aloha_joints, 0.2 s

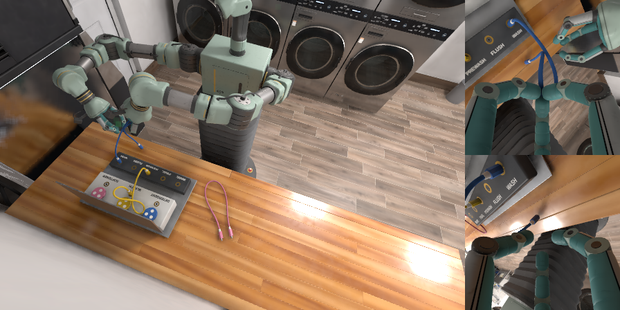R joints 94 80 -88 95 -89 101 -41, 423 -404 112, 5 54 -84, -90 -33 -27, 27, tips 0 -21 146, 19 11 146, -19 11 147. L joints 108 -11 -83 66 -92 85 -41, 444 -269 236, -5 -49 -87, -9 -86 50, 3, tips 0 8 133, 9 -6 134, -8 -5 134. Torso joints 478. Base. Camera 832 208 866, -52 -11 -85, -32 94 8
[1.885, -0.198, -1.446, 1.155, -1.598, 1.476, -0.717, 0.02, 0.000, 0.008, 0.133, 0.009, -0.006, 0.134, -0.008, -0.005, 0.134, 1.648, 1.402, -1.538, 1.664, -1.557, 1.764, -0.709, 0.19, 0.000, -0.021, 0.146, 0.019, 0.011, 0.146, -0.019, 0.011, 0.147, 0.478, 0.000, 0.000, 0.000]

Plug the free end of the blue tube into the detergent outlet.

[1.885, -0.198, -1.445, 1.156, -1.598, 1.476, -0.717, 0.00, 0.000, -0.001, 0.126, -0.004, 0.002, 0.123, 0.004, 0.002, 0.123, 1.588, 1.433, -1.540, 1.717, -1.484, 1.630, -0.556, 0.19, 0.000, -0.021, 0.146, 0.018, 0.011, 0.146, -0.019, 0.011, 0.147, 0.478, 0.000, 0.000, 0.000]
